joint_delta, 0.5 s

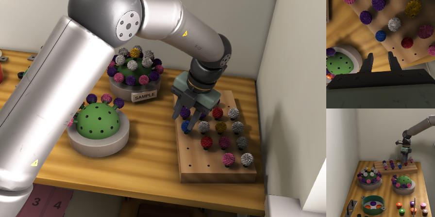R joints 41 38 8 89 9 58 -14, 516 -282 121, 5 23 -97, -43 -88 -23, 38. Torso joints 537. Camera -218 -307 736, 78 9 -62, 14 -99 4

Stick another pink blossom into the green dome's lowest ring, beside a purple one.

R521435424628469262533500
